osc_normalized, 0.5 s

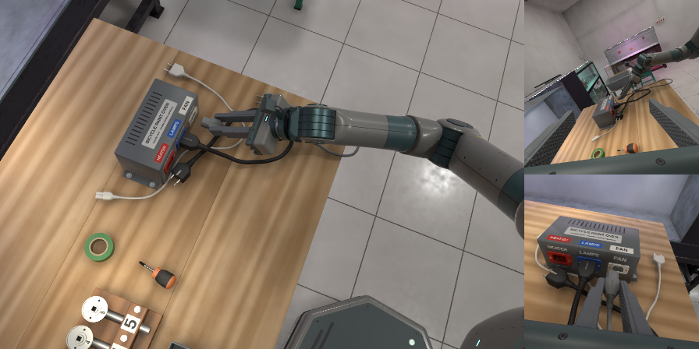R 736 -279 81, 80 16 -58, 19 -98 -1, 26. L 552 243 306, 35 -92 -16, -91 -29 -31, 128. Camera 480 139 1073, 10 -34 -93, -87 -49 9

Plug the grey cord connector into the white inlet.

[0.103, -0.010, -0.063, 0.003, 0.000, -0.016, 0.75, 0.000, 0.000, 0.000, 0.000, 0.000, 0.000, -1.00]
